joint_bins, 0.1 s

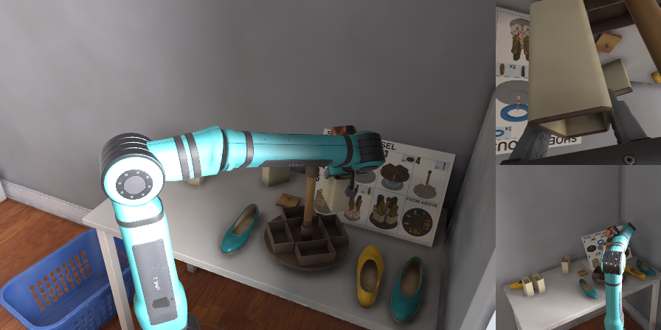R joints 61 -8 109 44 75 -91, 454 -393 251, 64 22 -74, -34 94 -1, 54. Camera -599 -334 925, 83 17 -53, 20 -98 0

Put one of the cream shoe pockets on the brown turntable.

129 129 133 129 125 123 97
